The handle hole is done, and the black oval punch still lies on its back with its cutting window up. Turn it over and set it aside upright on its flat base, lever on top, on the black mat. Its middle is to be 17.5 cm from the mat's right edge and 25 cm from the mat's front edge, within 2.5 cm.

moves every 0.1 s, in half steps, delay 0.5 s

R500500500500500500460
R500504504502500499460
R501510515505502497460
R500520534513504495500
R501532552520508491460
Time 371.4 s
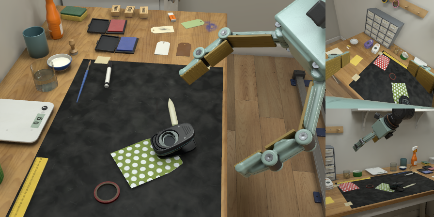C541 R514597357420556478463484592176e618438385

R502544570526510486461
R504552582531512481500
R503556589530512477500
R503560589527512474500
R503562589522512470500
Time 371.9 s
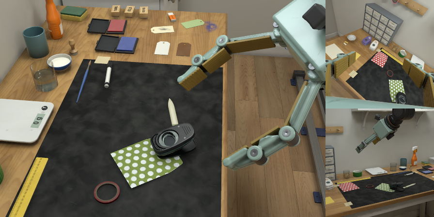C541 R514601364422560484465478591137e617438385

R504564591519512467500
R504560587512512468500
R502558579507510471500
R502554570501508472500
R502548558496506477500
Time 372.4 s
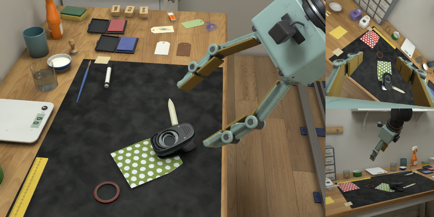C541 R515618388437578507465464587111e611442389

R502542549493506483500
R503540546492504486500
R500534538492504489500
R499520523494502494500
R502510512496502497500
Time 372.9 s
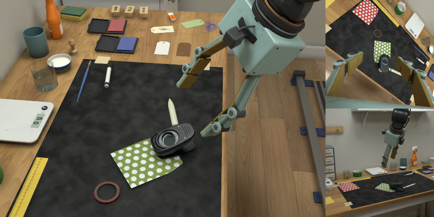C541 R515630406457589511463471588111e600447398

R500508509496500497500
R501510511496500497500
R502510512496500497500
R503510510496502497500
R500508509496502497500
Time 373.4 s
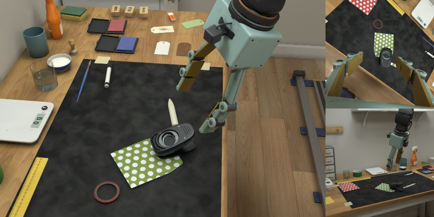C541 R515637413464593506463480591111e595451406

R498508508496500497500
R498508508495500498500
R499508510
R500508509496500500500
R500508509496500500500
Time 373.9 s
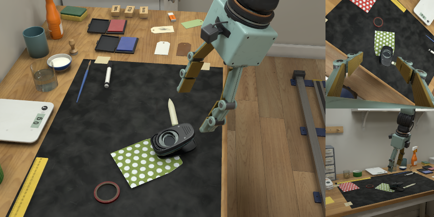C541 R515640416467594503463484592111e593453410

R499510510494500501500
R499510510
R499508510496500500500
R500510509494500501500
R501516515491502500500
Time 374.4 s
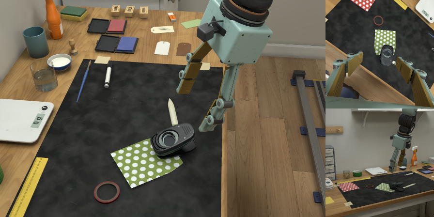C541 R515642419469595499463488592111e591454413

R499522519488502502500
R498526522486500503500
R496526523484500504500
R496524523484500504500
R498526522485502506500
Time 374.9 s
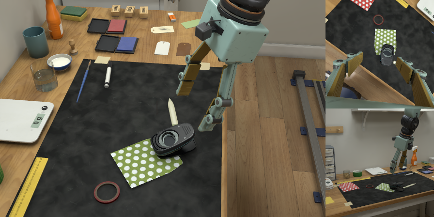C541 R515646422469595494464494593111e588457418

R498532522485502510500
R498536522485502515500
R495538523485502519500
R494538519489502522500
R494540515495500523500
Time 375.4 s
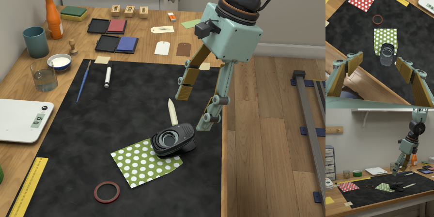C541 R515652427466592483464504593111e583463430

R494540510502500524500
R495532507504502520500
R497520504506502515500
hold
R500502500504500503500
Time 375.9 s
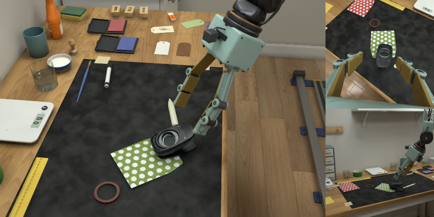C541 R513663432450583475464507593111e576475445

hold
R500500500500500500500
hold
hold
R496506497498500505500
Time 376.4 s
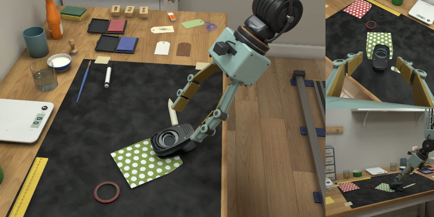C541 R513667433442579478464500593111e570482448

R495514498495500512500
R490524499490502524500
R487528498487502534500
R485534497486502537500
R483536498484500538500
